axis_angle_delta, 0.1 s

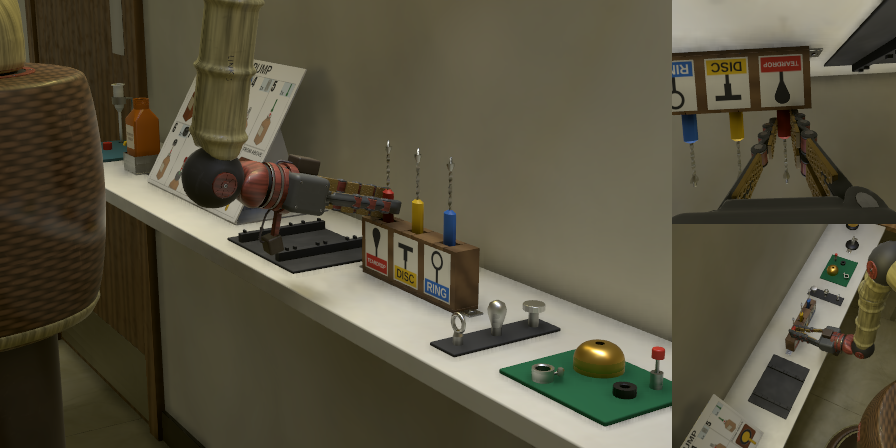R 477 -362 112, 93 -25 -26, 26 97 1, 19. Camera -668 -1382 482, 69 67 -25, 70 -72 -1

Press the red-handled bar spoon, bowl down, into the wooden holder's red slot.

position: -0.1 0.0 0.3; rotation: 0.24 0.76 -0.60 0.2; gripper: 3.7
